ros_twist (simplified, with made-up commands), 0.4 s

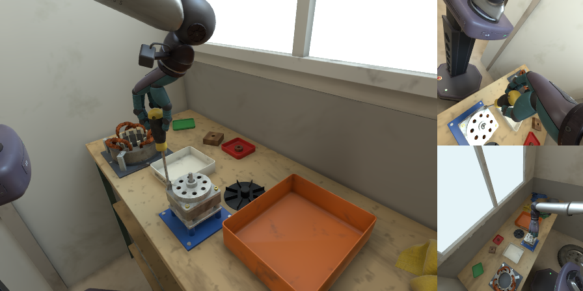R 417 -160 1122, 0 0 -100, -44 90 0, 28, tips 15 23 124, 24 65 125, 6 67 125, -10 40 66, -21 39 59. Base. Camera 221 -652 1360, 51 69 -51, 78 -62 -5

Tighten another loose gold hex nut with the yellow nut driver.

twist: {linear: {x: 0.000, y: 0.000, z: 0.000}, angular: {x: 0.00, y: 0.00, z: 0.00}}
gripper: {position: 0.011}
thumb: {thumb_x: 0.003, thumb_y: 0.031, thumb_z: -0.012}
index: {index_x: -0.004, index_y: -0.020, index_z: -0.007}
middle: {middle_x: -0.002, middle_y: -0.019, middle_z: -0.008}
ring: {ring_x: 0.000, ring_y: 0.000, ring_z: -0.010}
little: {little_x: 0.003, little_y: 0.003, little_z: -0.009}
cmd_vel: {linear: {x: 0.000, y: 0.000}, angular: {z: 0.000}}
